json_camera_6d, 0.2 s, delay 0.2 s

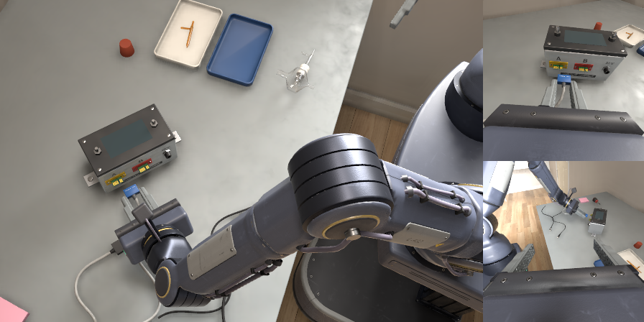R 194 -255 839, -56 82 7, -81 -56 17, 110. L -184 68 924, -47 -48 74, 86 -45 25, 23. Camera 922, 5 -41 -91
{"right": {"position": [0.194, -0.255, 0.839], "rotation": [-0.179, -0.041, -0.983, -0.808, -0.564, 0.171], "gripper": 0.110}, "left": {"position": [-0.184, 0.068, 0.924], "rotation": [-0.221, -0.752, -0.622, 0.856, -0.454, 0.246], "gripper": 0.023}}

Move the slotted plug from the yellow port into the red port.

{"right": {"position": [0.195, -0.255, 0.839], "rotation": [-0.178, -0.042, -0.983, -0.808, -0.564, 0.170], "gripper": 0.110}, "left": {"position": [-0.158, 0.051, 0.932], "rotation": [-0.220, -0.752, -0.622, 0.857, -0.453, 0.244], "gripper": 0.000}}
